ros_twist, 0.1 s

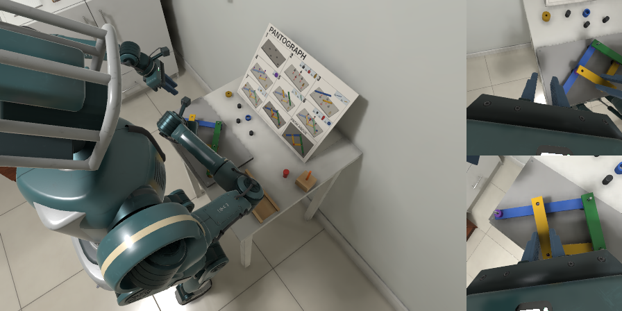R 306 203 64, 34 36 -87, 74 -67 1, 21. L 348 366 115, 45 -20 -87, -41 -91 0, 27. Base. Camera 119 -406 928, 26 43 -87, 82 -57 -4

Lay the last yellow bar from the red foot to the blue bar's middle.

right_twist: {linear: {x: 0.001, y: -0.001, z: -0.010}, angular: {x: 0.01, y: 0.04, z: 0.00}}
right_gripper: {position: 0.015}
left_twist: {linear: {x: 0.000, y: 0.000, z: 0.000}, angular: {x: 0.00, y: 0.00, z: 0.00}}
left_gripper: {position: 0.027}
cmd_vel: {linear: {x: 0.000, y: 0.000}, angular: {z: 0.00}}
